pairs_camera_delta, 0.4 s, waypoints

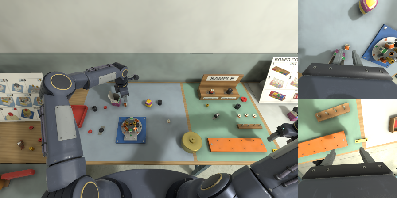R 634 202 691, 0 62 79, 98 14 -10, 78. L -151 -8 901, 0 62 79, 32 75 -58, 31. Base. Head 0 52. Camera 1591, 0 -61 -79

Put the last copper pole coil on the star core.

R: position x=+68 y=+30 z=+13 rotation rx=+0.3 ry=-2.1 rz=-3.4 | L: position x=+0 y=+0 z=+0 rotation rx=+0.0 ry=+0.1 rz=-0.1 | base forward=+0 left=+0 turn_left=+0.0
